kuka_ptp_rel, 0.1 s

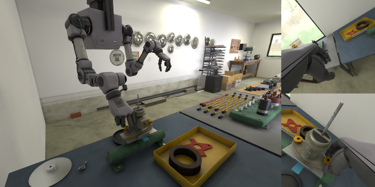R joints 19 6 80 3 -62 11, 597 -325 155, 1 6 -100, 98 -18 0, 32, tips 15 22 124, 22 69 125, 5 69 125, -12 42 57, -28 40 52. L joints 4 0 138 0 -105 1, 410 271 328, 0 0 -100, -100 0 0, 36, tips 15 -21 125, 23 -72 126, 5 -73 126, -11 -40 66, -27 -38 59. Torso joints 667. Base. Camera 973 -670 466, -62 72 -30, 76 65 -1

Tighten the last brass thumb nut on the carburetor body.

R: GRIP(51.0)
R: SET_thumb({thumb_x 0.0, thumb_y -2.9, thumb_z 0.0})
R: SET_index({index_x 0.4, index_y 3.8, index_z 0.0})
R: SET_middle({middle_x 0.0, middle_y 2.5, middle_z 0.0})
R: SET_ring({ring_x 0.1, ring_y -0.4, ring_z 1.6})
R: SET_little({little_x 0.1, little_y -0.3, little_z 1.4})
